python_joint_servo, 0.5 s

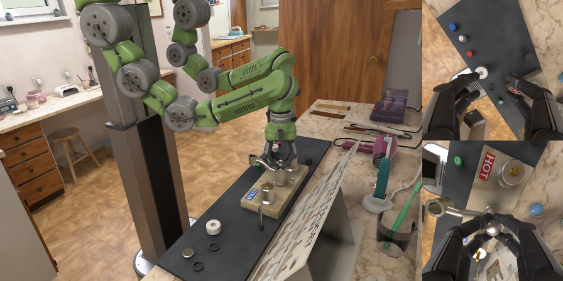R joints -24 21 13 76 124 143 125, 523 -2 118, 0 0 -100, 92 39 0, 0, tips 19 -7 145, 18 7 145, -18 9 145, -18 -7 146. L joints 3 -27 66 72 123 144 -91, 437 220 141, 0 0 -100, 86 -51 0, 45, tips 19 30 147, 18 -31 147, -18 -31 147, -18 31 147. Torso joints 789. Base. Camera 816 -739 593, -54 72 -43, 82 56 -10
right.servo_j([-0.414, 0.360, 0.231, 1.335, 2.169, 2.488, 2.185])
right.gripper.move(0.000)
right.move_thumb(0.019, -0.007, 0.145)
right.move_index(0.018, 0.007, 0.145)
right.move_middle(-0.018, 0.009, 0.145)
right.move_ring(-0.018, -0.007, 0.146)
left.servo_j([0.059, -0.473, 1.149, 1.265, 2.142, 2.516, -1.592])
left.gripper.move(0.045)
left.move_thumb(0.019, 0.030, 0.147)
left.move_index(0.018, -0.031, 0.147)
left.move_middle(-0.018, -0.031, 0.147)
left.move_ring(-0.018, 0.031, 0.147)
torso.move(0.789)
base.move(0.000, 0.000, 0.000)

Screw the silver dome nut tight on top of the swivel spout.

right.servo_j([-0.414, 0.359, 0.237, 1.337, 2.161, 2.499, 2.184])
right.gripper.move(0.006)
right.move_thumb(0.020, -0.010, 0.145)
right.move_index(0.018, 0.012, 0.146)
right.move_middle(-0.018, 0.012, 0.146)
right.move_ring(-0.018, -0.011, 0.146)
left.servo_j([0.055, -0.477, 1.149, 1.268, 2.141, 2.517, -1.589])
left.gripper.move(0.041)
left.move_thumb(0.019, 0.028, 0.146)
left.move_index(0.018, -0.029, 0.147)
left.move_middle(-0.018, -0.029, 0.147)
left.move_ring(-0.018, 0.029, 0.147)
